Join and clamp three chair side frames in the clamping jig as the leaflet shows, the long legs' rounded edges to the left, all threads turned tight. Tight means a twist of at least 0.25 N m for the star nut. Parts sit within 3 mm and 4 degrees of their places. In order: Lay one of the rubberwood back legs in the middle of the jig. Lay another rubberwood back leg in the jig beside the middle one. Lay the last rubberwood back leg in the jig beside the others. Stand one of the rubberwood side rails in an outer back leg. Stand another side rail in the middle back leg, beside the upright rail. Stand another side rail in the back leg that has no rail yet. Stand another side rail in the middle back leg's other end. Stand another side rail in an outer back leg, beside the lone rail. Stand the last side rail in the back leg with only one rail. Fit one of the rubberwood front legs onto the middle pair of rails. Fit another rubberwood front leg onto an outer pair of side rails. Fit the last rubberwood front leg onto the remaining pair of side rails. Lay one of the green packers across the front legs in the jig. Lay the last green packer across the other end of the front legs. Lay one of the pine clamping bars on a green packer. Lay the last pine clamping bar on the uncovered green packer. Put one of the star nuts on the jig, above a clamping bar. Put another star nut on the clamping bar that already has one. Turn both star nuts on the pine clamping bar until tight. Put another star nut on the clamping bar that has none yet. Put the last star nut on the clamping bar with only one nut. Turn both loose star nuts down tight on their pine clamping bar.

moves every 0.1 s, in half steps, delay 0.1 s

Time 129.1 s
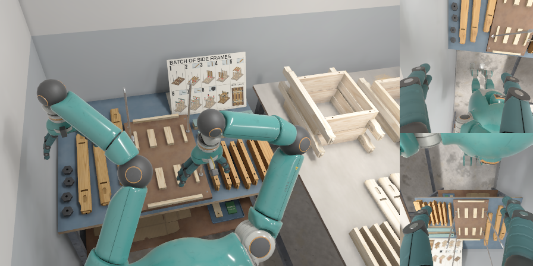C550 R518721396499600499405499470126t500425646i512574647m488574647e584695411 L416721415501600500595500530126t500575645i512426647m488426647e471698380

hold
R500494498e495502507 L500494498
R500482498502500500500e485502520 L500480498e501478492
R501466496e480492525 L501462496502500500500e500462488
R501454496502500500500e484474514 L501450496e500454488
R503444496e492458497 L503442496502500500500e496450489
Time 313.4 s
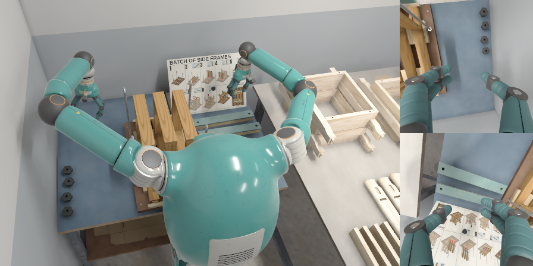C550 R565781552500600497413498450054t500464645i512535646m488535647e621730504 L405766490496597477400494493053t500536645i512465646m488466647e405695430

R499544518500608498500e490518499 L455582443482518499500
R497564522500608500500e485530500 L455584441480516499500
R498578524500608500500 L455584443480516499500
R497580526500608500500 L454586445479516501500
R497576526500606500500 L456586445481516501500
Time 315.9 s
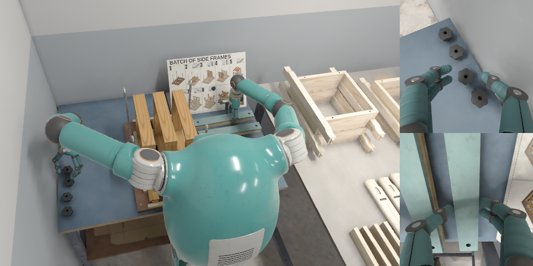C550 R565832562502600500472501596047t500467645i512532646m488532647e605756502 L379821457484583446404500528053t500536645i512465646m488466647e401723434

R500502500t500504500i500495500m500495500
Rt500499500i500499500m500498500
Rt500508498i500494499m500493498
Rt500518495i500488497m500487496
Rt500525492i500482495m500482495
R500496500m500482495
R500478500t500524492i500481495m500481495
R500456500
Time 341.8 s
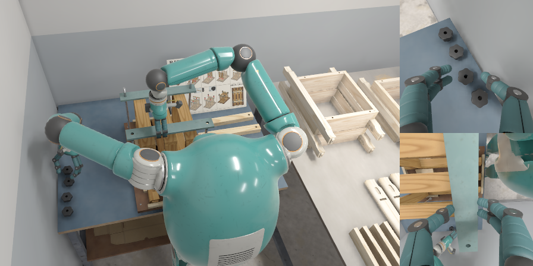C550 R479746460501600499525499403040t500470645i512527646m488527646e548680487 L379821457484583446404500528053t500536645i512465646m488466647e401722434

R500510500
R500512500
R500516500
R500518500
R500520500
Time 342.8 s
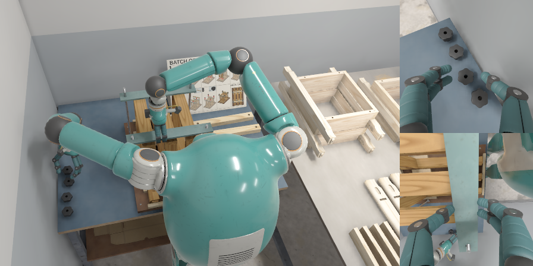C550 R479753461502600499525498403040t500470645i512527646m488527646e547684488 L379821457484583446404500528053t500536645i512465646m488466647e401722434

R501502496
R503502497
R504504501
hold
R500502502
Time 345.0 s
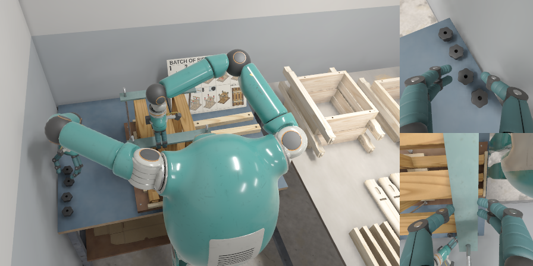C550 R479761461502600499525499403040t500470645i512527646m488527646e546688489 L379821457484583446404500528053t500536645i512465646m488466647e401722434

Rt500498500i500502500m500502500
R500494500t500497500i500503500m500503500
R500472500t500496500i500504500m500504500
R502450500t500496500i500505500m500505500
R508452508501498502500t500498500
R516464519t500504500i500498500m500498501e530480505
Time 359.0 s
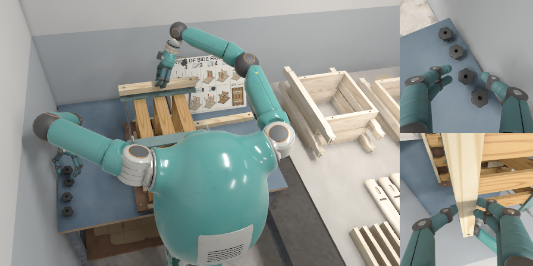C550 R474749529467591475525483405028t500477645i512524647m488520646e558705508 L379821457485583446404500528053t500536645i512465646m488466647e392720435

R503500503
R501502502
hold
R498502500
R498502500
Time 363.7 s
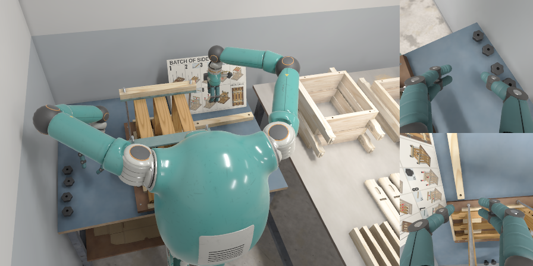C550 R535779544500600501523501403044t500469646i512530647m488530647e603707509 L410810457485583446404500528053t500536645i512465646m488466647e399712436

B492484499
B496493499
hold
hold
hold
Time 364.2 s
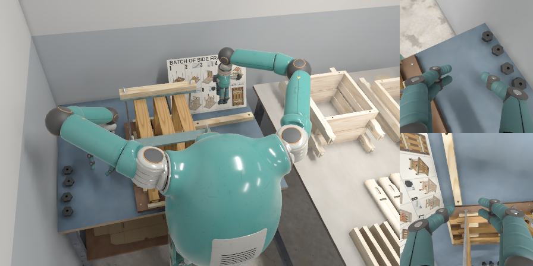C550 R543779542500600501522501403044t500469646i512530647m488530647e608708507 L417809455484583446404500528053t500536645i512465646m488466647e403712435

hold
hold
hold
hold
R507526514
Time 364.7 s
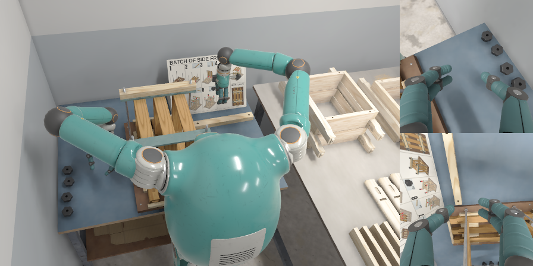C550 R542779542500600501522501403044t500469646i512530647m488530647e608707508 L417809456484583446404500528053t500536645i512465646m488466647e403712435

R517556529500498500500
R527580542498498500500
R529586547498498500500
R531592547500496500500e491550504
R532592545502496500500
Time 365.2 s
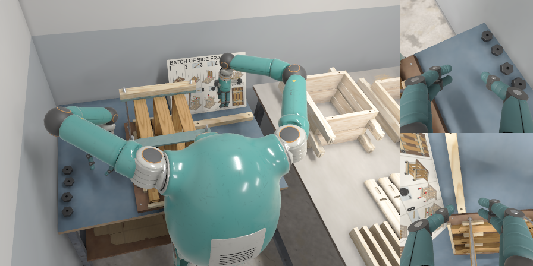C550 R548797551500600499524499403044t500469646i512530647m488530647e606720509 L417809456484583446404500528053t500536645i512465646m488466647e403712435

R531590541502496500500
R527588534
R517572523502498500500
R507554512
R501530504
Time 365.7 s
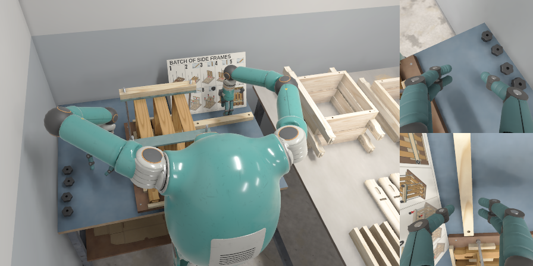C550 R555818560500600499527499404044t500469646i512530647m488530647e602732509 L417809456484583446404500528053t500536645i512465646m488466647e403712435

hold
hold
hold
hold
R505520497
R507540496
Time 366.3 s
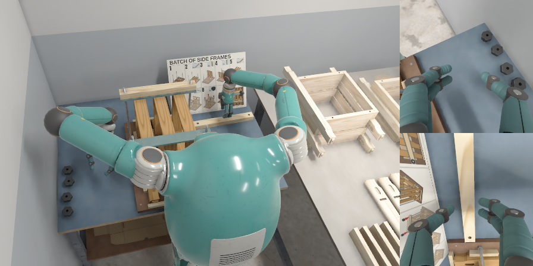C550 R555821560500600500527500404044t500469646i512530647m488530647e602734509 L417809456484583446404500528053t500536645i512465646m488466647e403712435

R505548495e492522498
R500544500
R498540500
R500536500t500505500i500496500m500495500
R500524500t500506500i500495500m500494500
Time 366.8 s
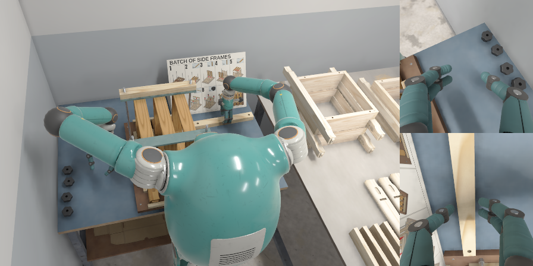C550 R556834559500600500527500404044t500469646i512530647m488530647e598742508 L417809456484583446404500528053t500536645i512465646m488466647e403712435

R500510500t500506500i500495500
Rt500506500i500495500m500494500
R500502500t500501500i500495500m500498500
Ri500498500m500499500
Rt500510497i500494498m500492498
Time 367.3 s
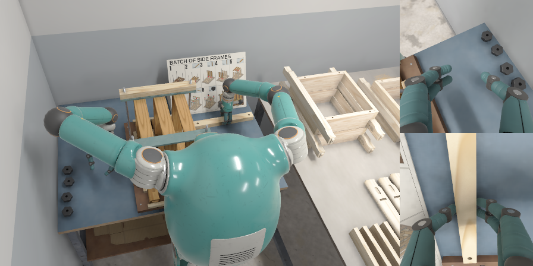C550 R556836560500600500527500404033t500474646i512524647m488525647e598743508 L417809455484583446404500528053t500536645i512465646m488466647e403712435

R500502500t500520493i500487496m500485495
Rt500526489i500482494m500480493
R500498500
R500480498t500525490i500482494
R500456500t500524490
R500434502
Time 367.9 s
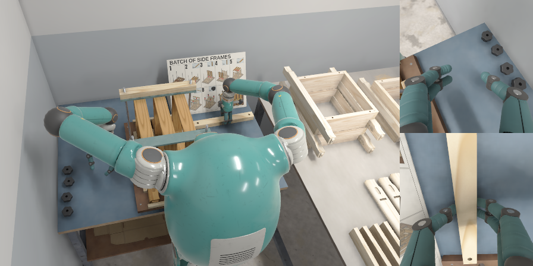C550 R556833559500600500527500404030t500476645i512523646m488524647e599742508 L417809456484583446404500528053t500536645i512465646m488466647e403712435

R500422498e526446504
R504416483502498500500e541436502
R509414465e552434497
R514412454502498500500e560434490
R513406450502498500500e557432486
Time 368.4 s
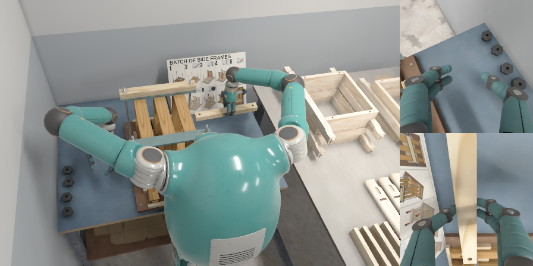C550 R557812555500600502528502404030t500476645i512523646m488523647e608727509 L417809456484583446404500528053t500536645i512465646m488466647e403712435

R512402445502498500500
R510402445504498501500
R508404444
R504404445502498500500
R500404444502498500500e527444476
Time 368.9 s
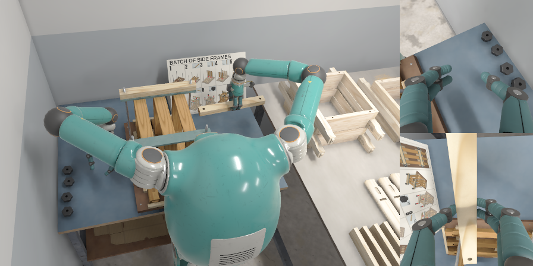C550 R559784539499600506530506405030t500476645i512523646m488524647e625708502 L417809455484583446404500528053t500536645i512465646m488466647e403712435

R496404443502498499500e523444475
R491406444502498499500e516450477
R485406445504498501500e507452479
R475410444504498501500
R463412443
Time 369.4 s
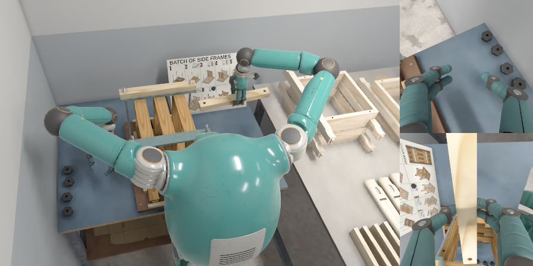C550 R557761525498600510531510405030t500476645i512523646m488524647e629697497 L417809456484583446404500528053t500536645i512465646m488466647e403712435

R452420447502498500500
R440424450
R428432451502498500500e438454507
R420440451502500500500
R415450452
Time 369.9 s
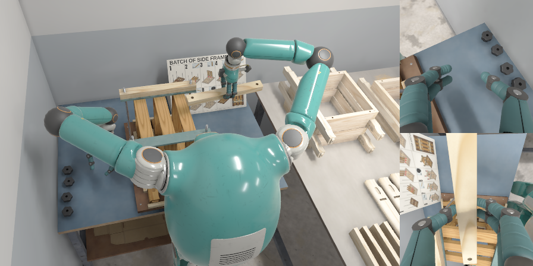C550 R541740511497599512532512406030t500476645i512523646m488524647e619685496 L417809456484583446404500528053t500536645i512465646m488466647e403712435

R414456449
R415466444498502500500e412466498
R417474436e411468492
R419484428496504499500e416476491
R425494423492504500500e415480487
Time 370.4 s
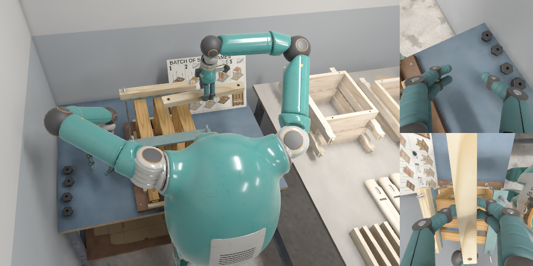C550 R518731496498599512531512406030t500476645i512523646m488524647e596676497 L417809456484583446404500528053t500536645i512465646m488466647e403712435

R427504420492504500500
R430508416492504500500
R433516415492504500500
R438520420492504498500e421496476
R447520433494504499500
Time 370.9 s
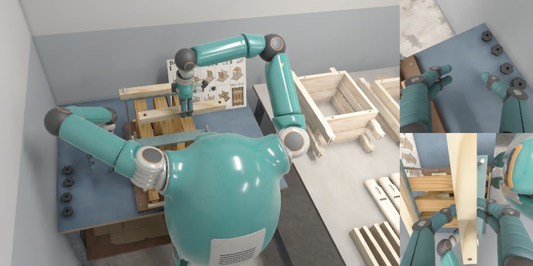C550 R499733473500600504527504404030t500476645i512523646m488524647e573673493 L417809456484583446404500528053t500536645i512465646m488466647e403712435

R458522446494504500500
R474528465496502501500
R488534483
R497524495
hold
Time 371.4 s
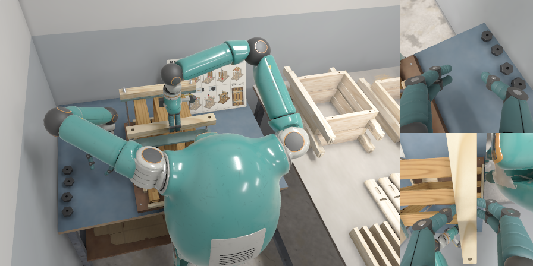C550 R491741463501600501525501403030t500476645i512523646m488524647e560675490 L417809456484583446404500528053t500536645i512465646m488466647e403712435

hold
hold
R495504503496500501500 L485506500
R490510506493502502500 L469510500
R493512504 L461512500
R498508501 L463512501
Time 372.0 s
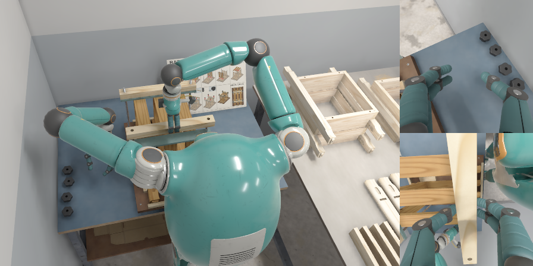C550 R489743463500600498524498403030t500476645i512523646m488523647e559677491 L413810456484583446404500528053t500536645i512465646m488466647e402713434

R500510500 L465514501
R500514500e498500500 L463514501
R500518500e498500500 L462512503
R500518500 L463512501
R500518500 L465512501
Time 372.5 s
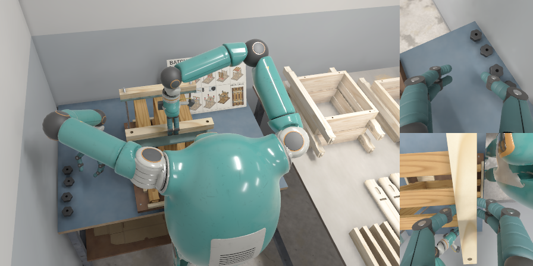C550 R489746463500600498524498403030t500476645i512523646m488524647e559678491 L404814456484583446404500528053t500536645i512465646m488466647e402715433

R500518500 L465512501
R500514502 L465512501
L463514501
R498502500 L463514501
R499502498 L463512501
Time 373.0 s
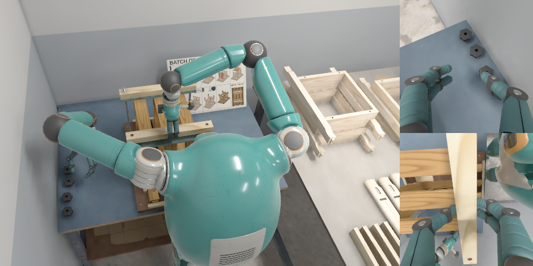C550 R489750464500600498524498403030t500476645i512523646m488524647e558680492 L394817456484583446404500528053t500536645i512465646m488466647e401718432

R501502496 L465512501e503508505
R503502497 L465512501e502508507
R504504499 L463512501e503512505
R503504503 L465516499e501516504
R500500502t500523491i500481493m500480493 L470518503502500499500e503516505
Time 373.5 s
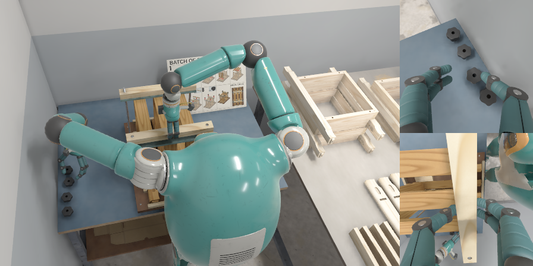C550 R490751463500600498524498403030t500476645i512523646m488524647e559680492 L383821456484583446404500528053t500536645i512465646m488466647e402722434

R498502501 L480528499
L487536501
R498502500 L496548499
L500550500
L502544500t500496500i500504500m500504500
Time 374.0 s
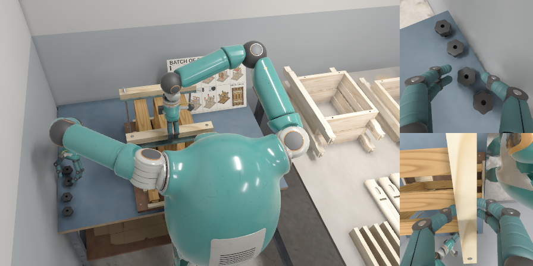C550 R489751464500600498524498403030t500476645i512523646m488523647e558680492 L379830457485583447404501528053t500536645i512465646m488466647e404731437

L502528500t500495500i500505500m500505500
L500510502t500495500m500505500
L500502500t500495500i500505500m500505500
L500502500t500495500i500505500m500505500
Lt500495500i500505500m500505500
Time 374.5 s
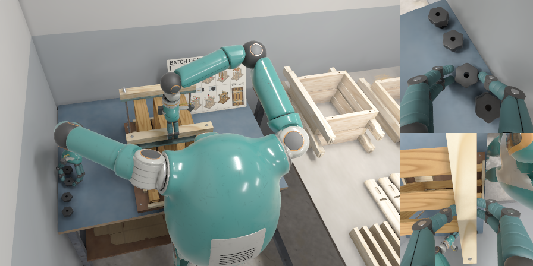C550 R489751463499600498524498403030t500476645i512523646m488523647e558680492 L379835457485583447404500528043t500531645i512470646m488471647e405734438

L500502500t500500499i500505500m500501500
Lt500492498i500506499m500507499
Lt500482494i500512496m500513496
Lt500475491i500517494m500519494
L500502500
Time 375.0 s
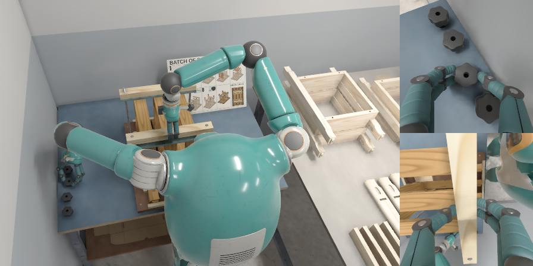C550 R489751463499600498524498403030t500476645i512523646m488523647e558680492 L379836457485583447404500528037t500528645i512474646m488474647e405734438

Lt500476491i500517495
Lt500476492
R500504500 L500490500m500518494
R500512500 L500470500
R500518500 L498448500
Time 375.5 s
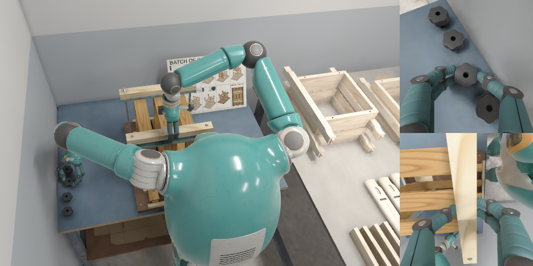C550 R489752464499600498524498403030t500476645i512523646m488523647e558680492 L379835457485583447404500528036t500527645i512474646m488474646e405733438

R500520500 L500432500e489448485
R500516500 L507430506501494502500e491446485
R500510500 L523434516505486505500e493452486
R500506500t500512497i500490497m500489497 L539434524509476506500e495456486
Rt500499500i500499500m500499500 L549422535513468507500e498450485
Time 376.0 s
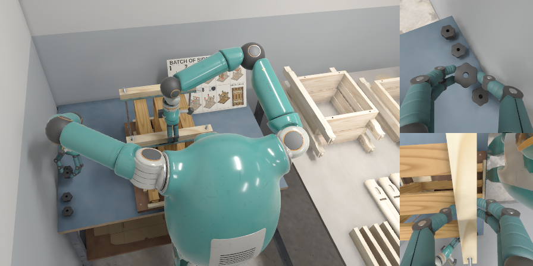C550 R489756463500600498524498403030t500476645i512523646m488523647e557683493 L381819458485584448403498524036t500527645i512474646m488474646e402721433

R500500500t500498500i500501500m500501500 L556418539513464507500
R500498500t500498500i500503500m500503500 L560420540513462505500
R500484500t500497500i500504500m500504500 L561420538513462505500
R500460500t500496500i500505500m500505500 L561420538514464503500
R505450503t500496500 L562420538512466503500
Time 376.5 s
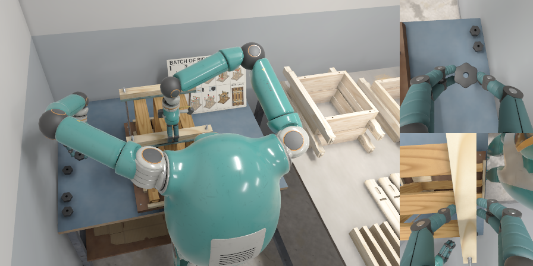C550 R489755463500600498524498403036t500473646i512526647m488526647e557682493 L396798469496590456401490490036t500527645i512474646m488474646e401709429

R512456509e519478497 L562422538510464501500e508464500
R527468525e536482505 L564424539511466499500
R545476542e558490517 L564424539511468497500
R562480557500502502500e576496525 L566424539512470495500
R574482566e588502526 L569428538510472492500
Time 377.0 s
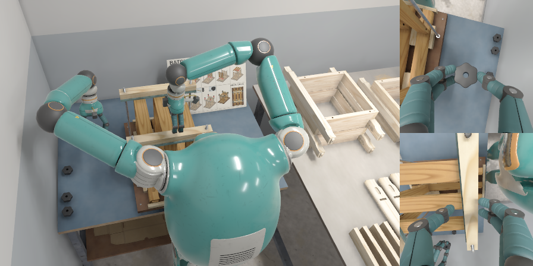C550 R495744469499600498524498403044t500469646i512530647m488530647e566677494 L414777479508594467409493459036t500527645i512474646m488474646e403699428

R579484572500502500500e593506524 L573432539511474488500
R577484571502502500500e593506515 L575430539514476487500
R579496572500504500500e592514513 L577440540512474486500
R579502570e589518508 L578442544510472486500
R579506572e584520503 L581446547505468487500
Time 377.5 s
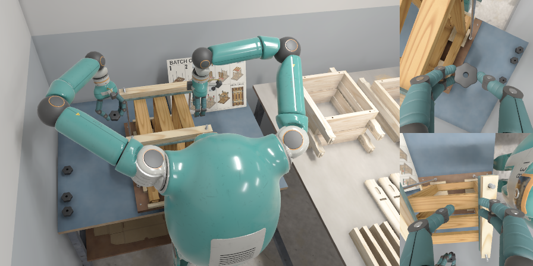C550 R517741489497600498521498402044t500469646i512530647m488530647e596680500 L436757492525595482424508436036t500527645i512474646m488474646e406692430

R576510575502500499500e578522501 L582454552501462488500
R574512576e571522497 L583458554499458487500
R574516574500498498500e565524496 L583466554495458488500
R575512572502496499500e562522491 L585466556494458490500
R577516571e559522488 L587476557492460490500
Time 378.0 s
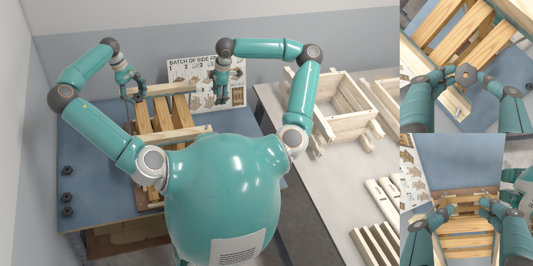C550 R536743507498600498522499402044t500469646i512530647m488530647e612685499 L456746505538592492449514415036t500527645i512474646m488474646e412689438

R577516569502498499500e555520487 L589478557492462490500
R574514566502498499500e549518486 L591482558492464490500
R564516555 L591488556490468489500
R553508544 L591482556492470490500
R534508527 L589490556492472490500
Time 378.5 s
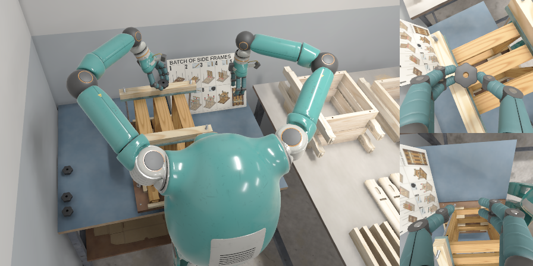C550 R558748526499600500524500403044t500469646i512530647m488530647e628692495 L483739522548587500485508401036t500527645i512474646m488474646e427686455

R514502512 L590492554492474490500e551516552
L580494549492476490500e545526549
L566496539494482492500e540524539
L545506528497488495500
L527524515499492498500
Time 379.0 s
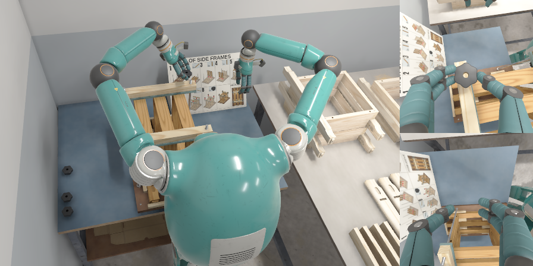C550 R561749529499600500524500403044t500469646i512530647m488530647e628692495 L503738534555584504505501400036t500527645i512474646m488474646e437690465

L511526507
L501514502
hold
hold
L500504500
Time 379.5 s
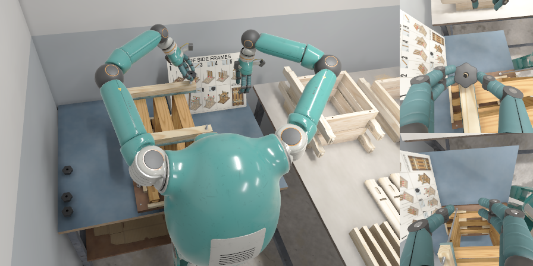C550 R561748529499600500524500403044t500469646i512530647m488530647e628692495 L507742536555583505509500400036t500527645i512474646m488474646e439693467

L500508500498500500500
L500508500
L500506500
L500506500
L500506500
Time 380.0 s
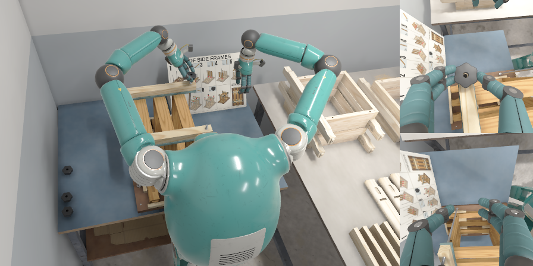C550 R561748529499600500524500403044t500469646i512530647m488530647e628692495 L507744536555583504509499400036t500527645i512474646m488474646e439694468

L500504502
L500504502
L498502500
L499502498
L499502496
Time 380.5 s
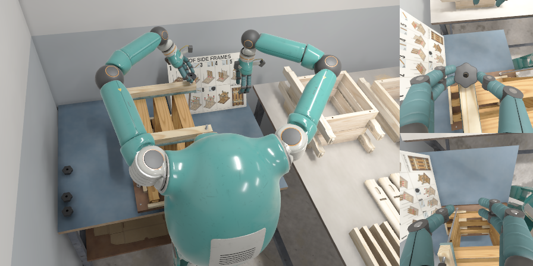C550 R561748529499600500524500403044t500469646i512530647m488530647e628692495 L507744536555583504509499400036t500527645i512474646m488474646e439694468

L503502497
L502502499
L502504500t500478492i500519494m500519494
hold
L500502500
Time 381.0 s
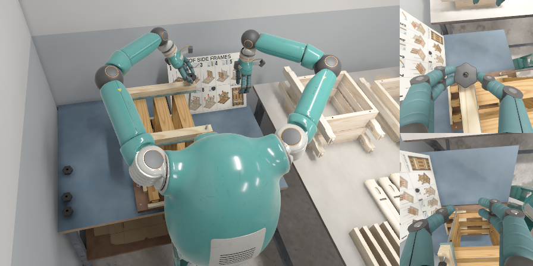C550 R561749529499600500524500403044t500469646i512530647m488530647e628692495 L507745536555583504509499400036t500527645i512473646m488474646e439695468

hold
hold
L500508500
L500514500
L500514500
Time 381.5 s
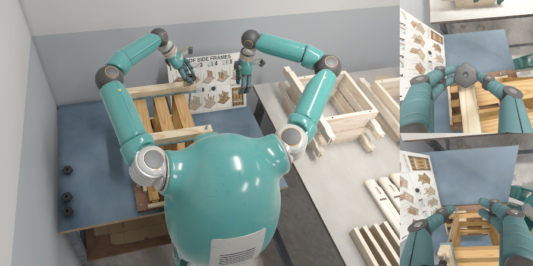C550 R561748529499600500524500403044t500469646i512530647m488530647e628692495 L507747536555583504509499400036t500527645i512473646m488474646e439695468

Lt500483495i500514496m500515496
Lt500494499i500505499m500505499
Lt500501500i500499500m500499500
Lt500502500i500498500m500498500
L500494500t500503500i500497500m500497500
L500472500t500504500i500496500m500496500
R496498501500498500500t500496500i500504500m500503500 L499450498t500506500i500494500m500494500e510472494
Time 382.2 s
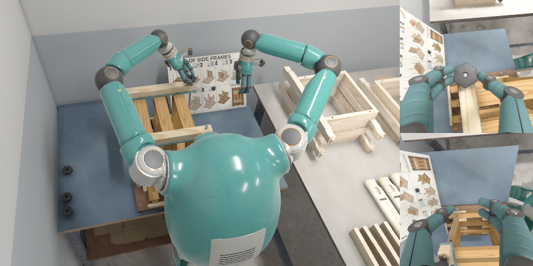C550 R561749529499600500524500403044t500469646i512530647m488530647e628692495 L507747536555583504509499400041t500529645i512471646m488471647e439696468

R474488504500496502500t500495500i500505500m500505500 L489450493498500501500i500496500
R449476508497492503500 L478464488497498503500m500497500
R426468514496488507500 L453480476494496509500
R413462517495486511500e432488524 L427484461492496515500
R407460516498484510500 L414486449492496516500
